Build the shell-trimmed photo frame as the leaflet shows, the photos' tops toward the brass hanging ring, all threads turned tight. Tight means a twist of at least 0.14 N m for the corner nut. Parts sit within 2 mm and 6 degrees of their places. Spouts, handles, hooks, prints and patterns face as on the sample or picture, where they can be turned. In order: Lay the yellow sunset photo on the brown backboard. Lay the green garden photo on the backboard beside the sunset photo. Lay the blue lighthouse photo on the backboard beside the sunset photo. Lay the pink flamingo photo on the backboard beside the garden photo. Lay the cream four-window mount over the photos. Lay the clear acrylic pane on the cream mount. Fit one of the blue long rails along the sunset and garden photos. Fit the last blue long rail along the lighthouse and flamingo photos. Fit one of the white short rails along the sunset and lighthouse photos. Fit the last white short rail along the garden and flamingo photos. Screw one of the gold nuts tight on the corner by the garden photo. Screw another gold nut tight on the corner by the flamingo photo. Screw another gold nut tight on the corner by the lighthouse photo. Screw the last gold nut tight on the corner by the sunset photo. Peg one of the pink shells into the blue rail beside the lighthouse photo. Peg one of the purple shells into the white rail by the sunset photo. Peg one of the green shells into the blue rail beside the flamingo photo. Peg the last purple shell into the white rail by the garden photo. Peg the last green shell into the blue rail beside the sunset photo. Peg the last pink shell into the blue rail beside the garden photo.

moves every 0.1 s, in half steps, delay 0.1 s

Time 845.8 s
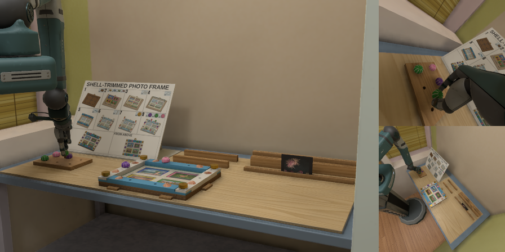C511 R392594639502600500502500600012t515527624i515564625m507544563e394453606

R638484466499536499500
R640482464499536499500
R640484464499536499500
R643486464499536499500
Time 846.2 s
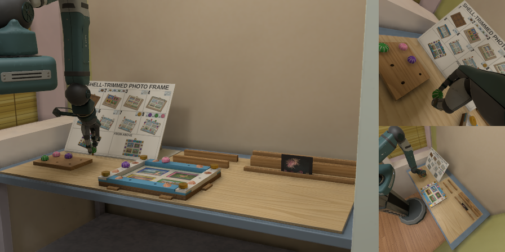C511 R415590633501600499524500597012t515527624i515564625m506545563e408450603

R643488464499536499500
R643492464499536499500
R644496463500534500500
R644500463499534499500
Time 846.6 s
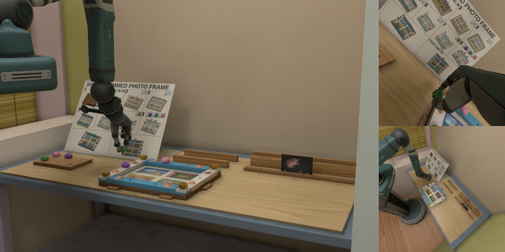C511 R447588625501600498550501587012t515527624i515564625m506545563e431448593

R644502463499532499500
R642504461499530499500
R642506461500528500500
R641506463501528499500
